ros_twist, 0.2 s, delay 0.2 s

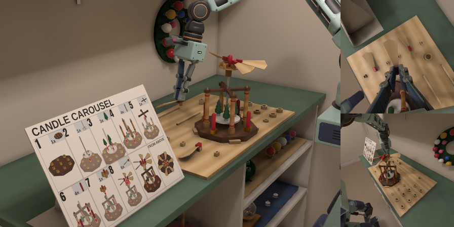R 556 195 176, 9 25 -96, 96 -28 1, 11. Base. Camera -272 1395 649, 55 -76 -35, -81 -59 0

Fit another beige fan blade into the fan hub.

twist: {linear: {x: -0.085, y: -0.174, z: 0.214}, angular: {x: 0.06, y: -0.05, z: -0.96}}
gripper: {position: 0.000}
cmd_vel: {linear: {x: 0.000, y: 0.000}, angular: {z: 0.00}}
